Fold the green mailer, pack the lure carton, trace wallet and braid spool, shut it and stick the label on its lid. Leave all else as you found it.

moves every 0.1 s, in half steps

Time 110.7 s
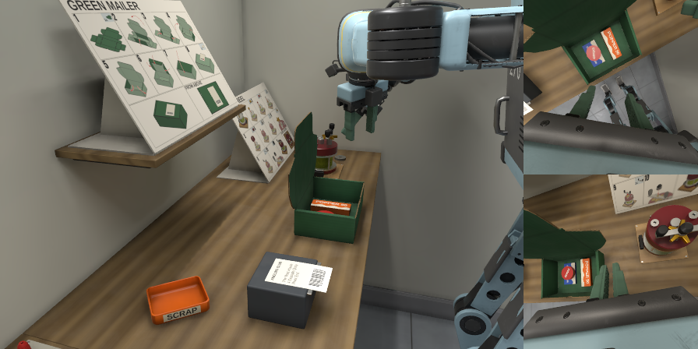C522 R561585542445584503521510597009e644523593 L558569481506598516584486552054e550510396

R420472523494506527500 L420434522516556503500e500476500
R423476525494504525500 L420442522514556502500e501484511
R433478521495504522500 L425460521511554504500
R447484515497504518500 L425476519508552507490
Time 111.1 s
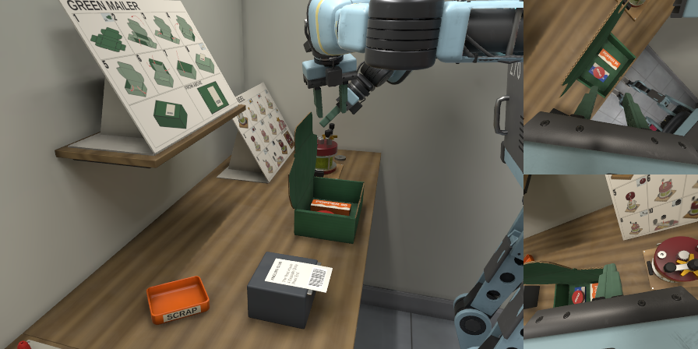C522 R543579547430572503522518596000e641524591 L539557486513596523599485508039e550506398

R472490508 L426500517501552509500
R493498504499500504500 L426518515494550513500
R499500502 L435530514491544516500
L446532511489536515500
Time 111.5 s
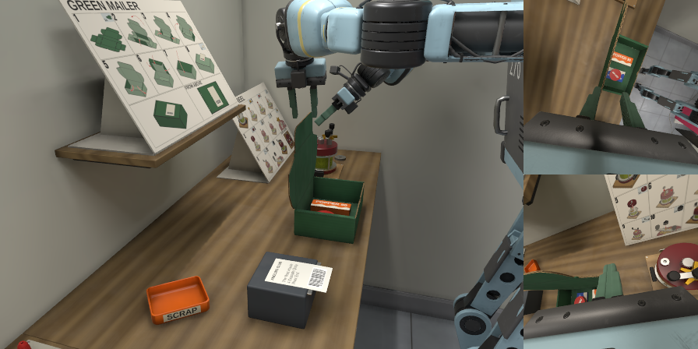C522 R541579548428569502522520595000e641525591 L526559489512598516597491478036e551507410

R500498500 L467522505493520510500
hold
hold
hold
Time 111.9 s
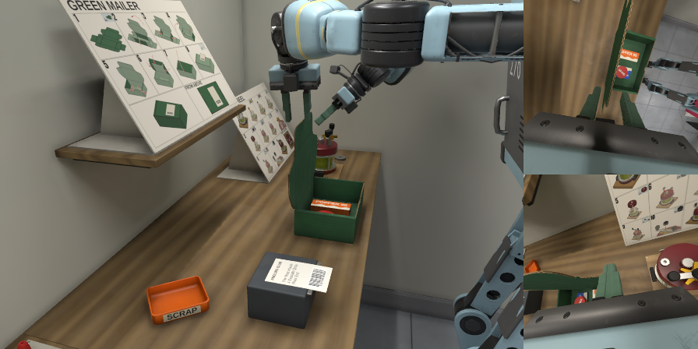C522 R541579548428569502522520595000e641525591 L522562489509599512595495469036e552508415

R492508498 L502520501499500502496
R485514493501502502500 L502540501499500502484
R480520492503502503500 L504552499501500502500e498520493
R478520491503502503500 L507552498503500505500e498518487
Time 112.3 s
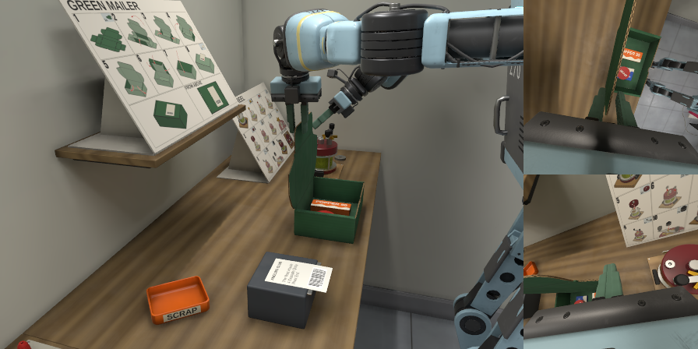C522 R537582547427568504523519596000e638527589 L522570489508599512595496469020e552511414

R476522490503502503500 L509546497503500505500
R476522489503502503500e474512484 L509538499503500505488
R478520489503500503500 L505524497501500504500
R481518492503500503500 L501510498499500502494
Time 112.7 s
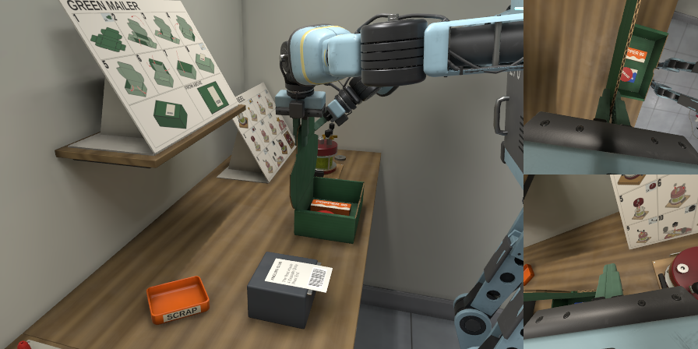C522 R533586544426567506523517596000e633530586 L524577489504599513595500469003e552515411

R485514495 L500502500
R493510496502502501500 L500504500
R513506491
R534508485504502499500
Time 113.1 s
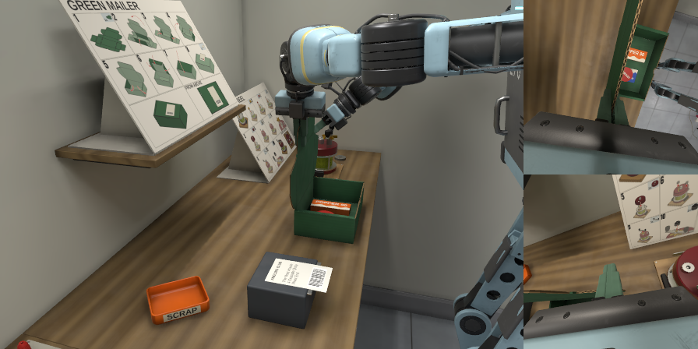C522 R533588543425566508524516596000e632532584 L524577488504599513595500469002e552515411

R550508480506504500500
R557514469510504501500
R556520454512504508500e507530492 L498504501
R545522443514504515500e496542480
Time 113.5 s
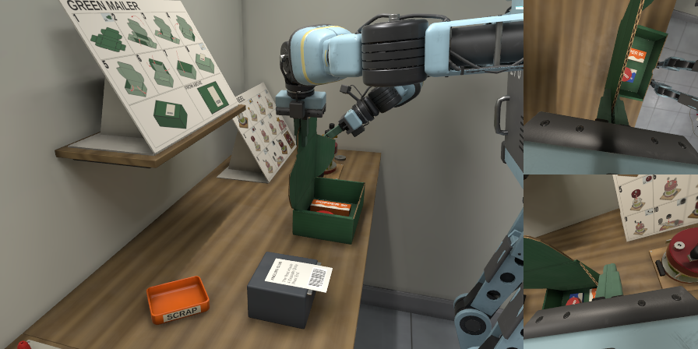C522 R543590537424563514526510596000e635537584 L524577488505599513595500468002e552515411

R519514431511502518500e480546464
R498510424506502514500e466544454
R478504428503502509500e455534451
R466504435503500505500e452524452
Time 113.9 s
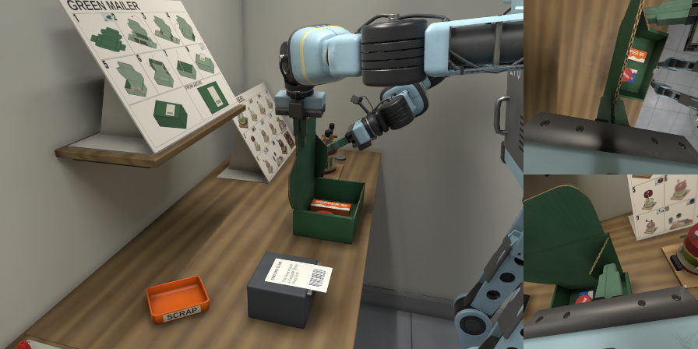C522 R543592521418554520528508596000e629545576 L523577488505599513595500468002e552515411

R452500460501498502500e459510462
R446498486e468498474
R463498499 L501504502500500500500
R489498501
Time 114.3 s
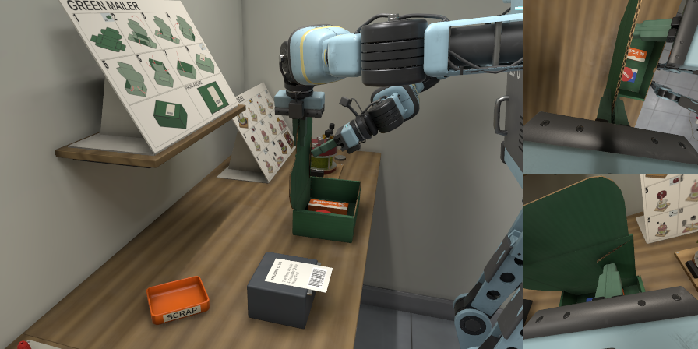C522 R535593518418553519527507596000e622546569 L523577488503599514596501471002e552515411

R524496503499500498500
R552492508498500493500
R568482523493498483500e536472547
R567470539487496473500
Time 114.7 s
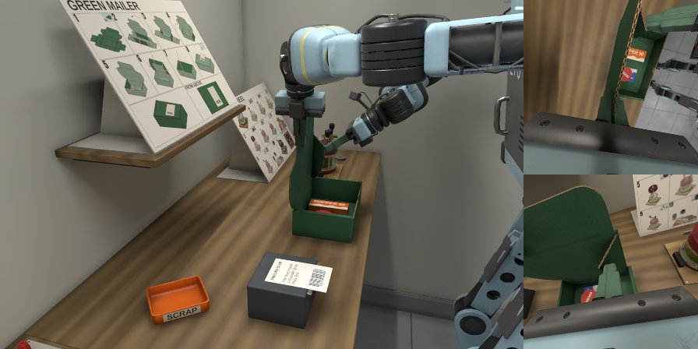C522 R546589521422561516527509596000e627544575 L523577489504599513595500470002e552515411

R550468541488498471500
R533476529491498476500
R514488515
R505496506499500496500
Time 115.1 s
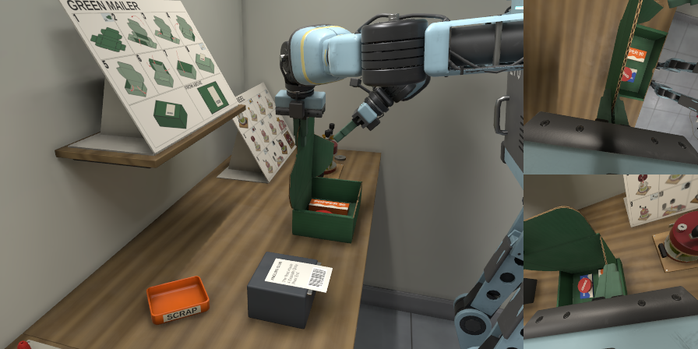C522 R552585526431571512527510596000e632536583 L523577489504599513595500469002e552515411

hold
hold
hold
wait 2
R498500501
